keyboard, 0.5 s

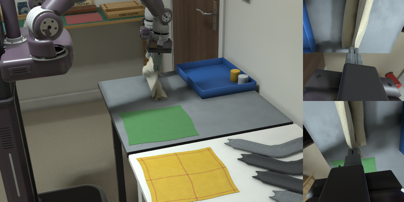R -8 635 1632, -15 99 1, 97 14 18, 2. L -38 638 1807, -13 99 -6, -97 -14 -19, 2. Base. Camera 766, -2 43 90, 100 5 0

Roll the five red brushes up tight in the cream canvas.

R> d22 f1 w6 l5 x2 L> d22 r4 w6 i1 l5 x2
